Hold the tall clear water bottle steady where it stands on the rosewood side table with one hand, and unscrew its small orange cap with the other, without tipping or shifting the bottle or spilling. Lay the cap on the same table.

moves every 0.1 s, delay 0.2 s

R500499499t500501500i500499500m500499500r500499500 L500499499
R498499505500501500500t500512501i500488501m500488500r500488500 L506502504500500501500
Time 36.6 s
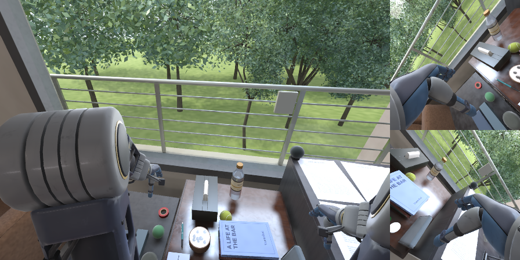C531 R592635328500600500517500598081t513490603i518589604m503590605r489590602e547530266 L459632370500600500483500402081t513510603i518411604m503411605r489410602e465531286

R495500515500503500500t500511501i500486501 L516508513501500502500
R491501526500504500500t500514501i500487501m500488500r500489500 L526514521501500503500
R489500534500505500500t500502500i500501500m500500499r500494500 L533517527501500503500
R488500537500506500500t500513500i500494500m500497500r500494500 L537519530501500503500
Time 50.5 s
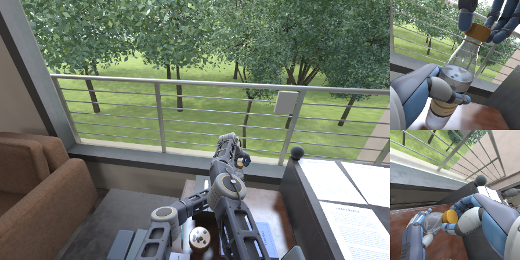C531 R559666436500600500590500544033t513516604i517561605m503561605r490561602e521614343 L562695437591534521522500403047t512489607i517425608m504434606r490430603e470659346

R499498499500479500500t500507499i500495499m500498499r500497500e479487494
R500498498501472500500t501513497i499490498m500494499
R500499498501468500500t501518495i499486497m500492498
R500498498500466499500t501515496i500489497m500494498 Lt499480498i500507500m500511497r500504500
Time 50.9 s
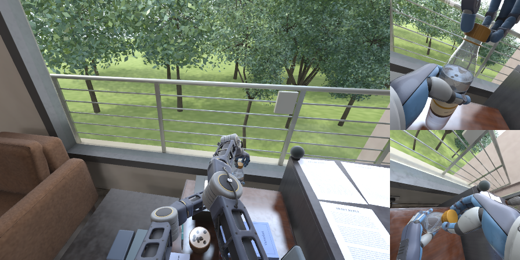C531 R558666436500600499582501557030t513519604i518561606m503561605r490554602e516611342 L562695437591534521522500403047t512489607i517425608m504434606r490430603e470659346

R500499499500465499500t500512497i500490498
R500499499500465500500t500514496i500489497m501494498
R500498498500465500500t500516495 Lm500512498r500508499
R500498498500465500500t499514496e541485500
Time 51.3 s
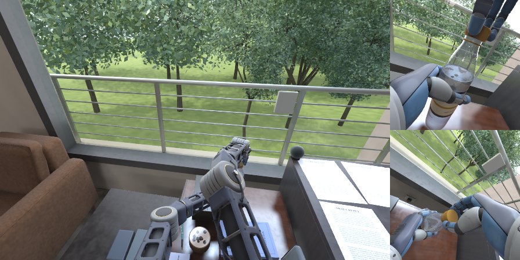C531 R558666436500600500546500589027t514520604i518559605m503559605r490554602e518597340 L562695437591534521523500403046t513489607i517427607m504433606r490430603e470659346

R500498498500465500500t499512497i500491498m500495499
R500498499500464500500t499511498i500492498 Lr500505500
R500498499500465500500
R500498498500468500500t500514497i499491498
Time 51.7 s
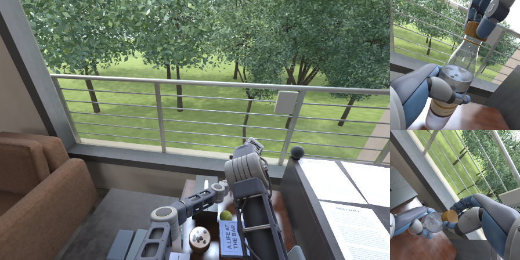C531 R558666436500600500497500600027t513520604i518559605m503559605r490554602e535590339 L562695437591534521523500403045t513488607i518428607m503433606r490430603e469659346

R500498498500474501500t500512497i499492498 Lr500508499
R500498499500484501500
Rt500513497m501495498
Rt500512497 Lr500505500
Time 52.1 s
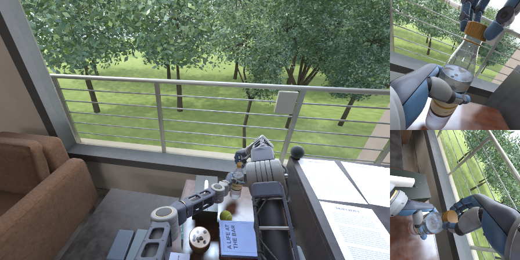C531 R558666436500600500453500588027t513519604i518559605m503559605r490554602e548596340 L562695437591534521522500403045t513488607i518428607m503433606r490430603e469659346

Rt500514496i500491498
Rt500511498i500493499m500496499
R500498499t500504500i500498500m500499500 Lr501508499
Rt500499500i500501500m500501500r500501500
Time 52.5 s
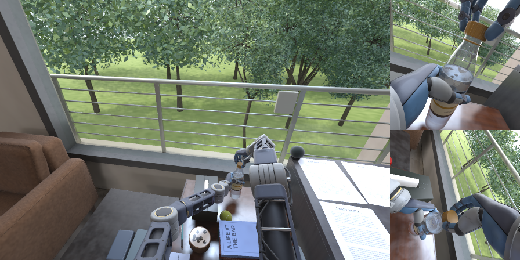C531 R558666436500600500448500586027t513519604i517559605m503559605r490554602e550598341 L562695437591534521522500403045t513488607i518428607m503433606r489430603e469659346

Rt500497500i500503500m500503500r500504500
Rt500495500i500505500m500505500r500506500 Lr500505500
Rt500490500i500510500m500509500r500514500
Rt500493500i500508500r500511500
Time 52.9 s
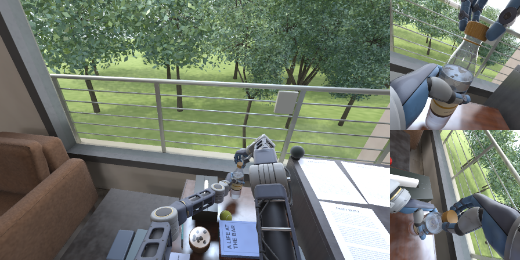C531 R558666436500600500448500586031t513517605i518560606m503561605r490555602e550598341 L562695437591534521522500403045t513488607i518428607m503433606r490430603e469659346

Ri500505500r500509500 Lr500508499
Rm500501500
hold
R500499499500502500500 Lr500505500
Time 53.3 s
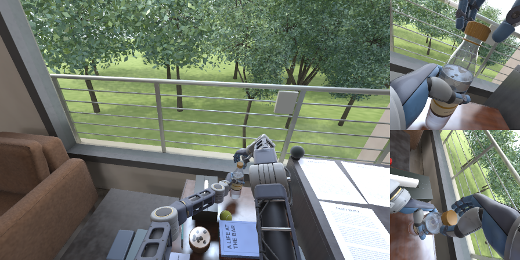C531 R558666436500600500448500586046t513510605i518569606m503569606r490567603e550598341 L562695437591534521522500403045t513488607i518428607m503433606r490430603e470659346

R500499499500515500500
R499499499500528500500
R498498499500535499500e463478496 Lr500508499
R500499499500538499500
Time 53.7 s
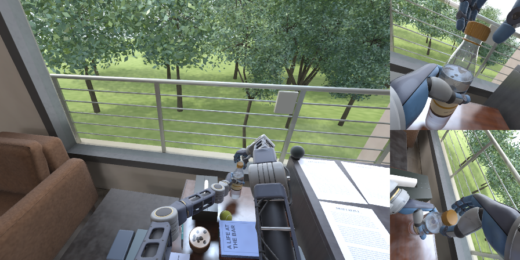C531 R559666436500600500451500587047t513509604i518569606m503569606r490569603e548596340 L562695437591534521522500403045t513488607i518428607m503433606r490430603e469659346

R500499500500539499500
R500499500500538500500 Lr500505499
R499499500500538500500
R500499499500539499500
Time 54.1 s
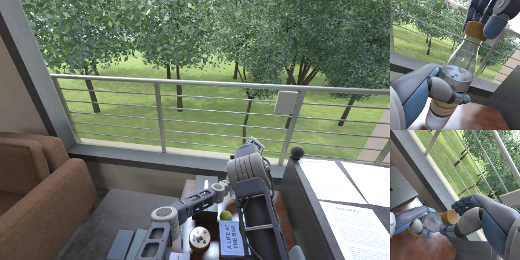C531 R559666436500600499509501600047t513509604i518569606m503569606r490569603e532590339 L563695437591534521522500403045t513488607i518428607m503433607r490430603e470659346

R499499500501539499500 Lr500508499
R499499500501539499500
R500499500500537500500
R500499499500534500500
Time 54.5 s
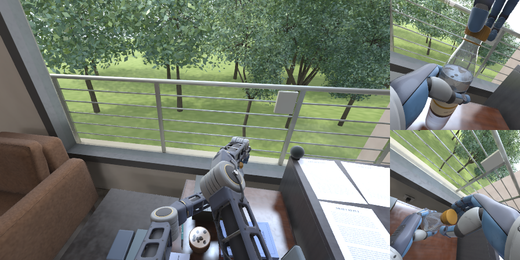C531 R559666436500600499555501584047t513509604i518569606m503569606r490569603e515601340 L562695437592534521522500403045t513488607i518428607m503433607r490430603e470659346

R501500498500522500500
L500501499
Lr500506500
hold
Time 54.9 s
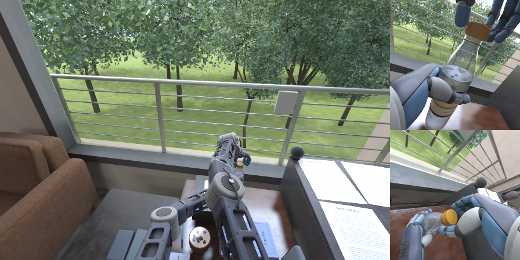C531 R558666436500600499589500545047t513509604i518569606m503569606r490569603e520614342 L562695437592534521522500403045t513488607i518428607m503433607r490430603e470659346

Rt500506500i500496500m500495500r500495500 Lr500508500
R501499500
Ri500495500m500495500r500495500
Rt500504500i500495500m500494500r500494500 Lr500505499
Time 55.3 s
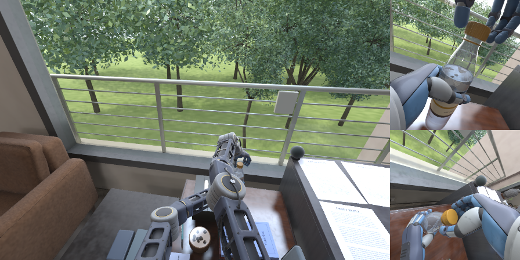C531 R559666436500600500590500544046t513510605i518569606m503568606r490569603e520614343 L563695437592534521522500403045t513488607i518428607m503433607r489430603e470659346

Rt500504500i500494500m500494500r500494500
R500499499t500504500i500494500m500494500r500494500
Rt500504500i500493500m500494500r500494500 Lr500508499
Rt500499500i500493500m500499500r500494500
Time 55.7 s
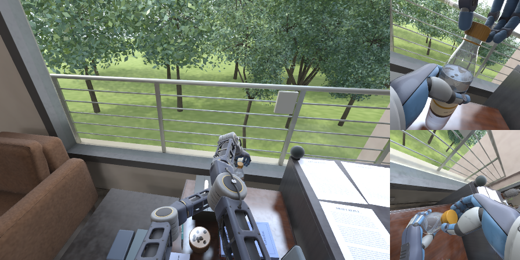C531 R559666436500600500590500544033t513516605i518562606m503561606r490561603e521614343 L563695437592534521522500403045t513488607i518428607m503433607r489430603e470659346

R500498499500499500500t500507499i500495499m500498499
R499498499500490500500t501515496i499493497m500496498 Lr500506500
R499499499500479500500t501519495i499491497m500495498e478487494
R499498499501471500500t501514497i499493498m501496499
